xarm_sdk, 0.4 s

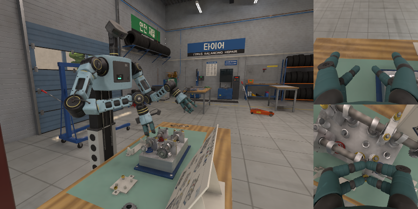R 441 -202 146, 28 15 -95, 46 -89 0, 0, tips 19 -7 108, 19 7 109, -19 10 109, -19 -10 109. L 592 115 245, 70 3 -71, 2 -100 -2, 112, tips 19 66 131, 19 -66 131, -19 -22 132, -19 23 131. Base. Camera 805 -949 463, -40 90 -17, 91 41 -1
right.set_servo_cartesian([440.5, -202.1, 146.4, -179.7, -18.3, 27.0])
right.set_gripper_position(0)
right.move_thumb(18.6, -6.8, 108.4)
right.move_index(18.6, 6.5, 108.8)
right.move_middle(-18.6, 9.6, 108.7)
right.move_ring(-18.6, -9.9, 108.8)
left.set_servo_cartesian([592.1, 114.6, 245.5, -178.5, -44.8, 0.3])
left.set_gripper_position(850)
left.move_thumb(18.9, 66.1, 131.1)
left.move_index(18.6, -66.4, 131.4)
left.move_middle(-18.6, -21.9, 131.5)
left.move_ring(-18.6, 22.6, 131.2)
base.move(0.0, 0.0, 0.0)

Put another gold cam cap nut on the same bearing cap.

right.set_servo_cartesian([442.2, -222.2, 144.9, -179.7, -18.7, -24.9])
right.set_gripper_position(1)
right.move_thumb(18.6, -6.0, 107.9)
right.move_index(18.6, 4.6, 108.0)
right.move_middle(-18.6, 7.4, 107.7)
right.move_ring(-18.6, -6.5, 107.0)
left.set_servo_cartesian([592.5, 114.4, 245.3, -178.5, -44.8, 0.3])
left.move_thumb(18.9, 65.8, 130.4)
left.move_index(18.6, -66.3, 131.5)
left.move_middle(-18.6, -22.2, 131.6)
left.move_ring(-18.6, 22.7, 131.1)
